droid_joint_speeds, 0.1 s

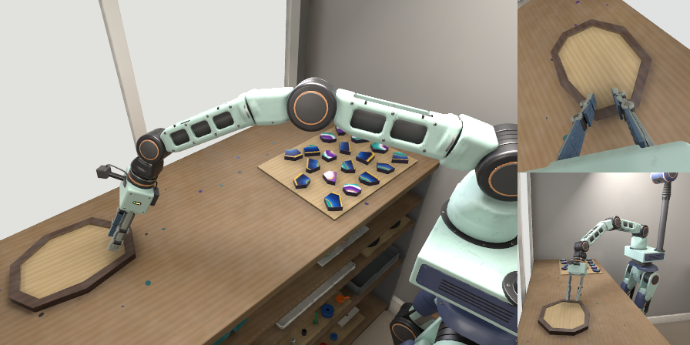R joints -19 74 17 43 0 38 -34, 734 405 55, 30 41 -86, 80 -59 0, 38. Torso joints 432. Base. Camera 41 708 754, 49 -63 -61, -79 -61 -1

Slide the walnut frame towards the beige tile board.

[-0.09, -0.04, -0.16, 0.15, 0.01, -0.21, 0.33, 0.72, 0.000, 0.000, 0.000, 0.00]
